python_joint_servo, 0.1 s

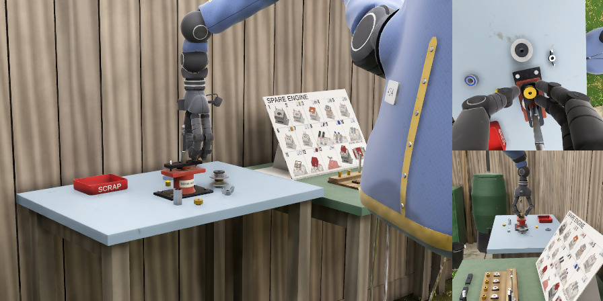R joints 23 119 -54 106 -57 20 -8, 355 -860 916, 0 4 -100, -19 98 4, 28, tips 0 -26 177, 15 24 178, -15 25 178. Torso joints 646. Base. Camera 773 1176 1322, -24 -95 -19, -97 24 1
arm.servo_j([0.408, 2.074, -0.939, 1.848, -0.991, 0.350, -0.147])
arm.gripper.move(0.028)
arm.move_thumb(0.000, -0.026, 0.177)
arm.move_index(0.015, 0.024, 0.178)
arm.move_middle(-0.015, 0.025, 0.178)
torso.move(0.646)
base.move(0.000, 0.000, 0.000)

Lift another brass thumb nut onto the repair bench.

arm.servo_j([0.408, 2.072, -0.941, 1.849, -0.989, 0.346, -0.146])
arm.gripper.move(0.029)
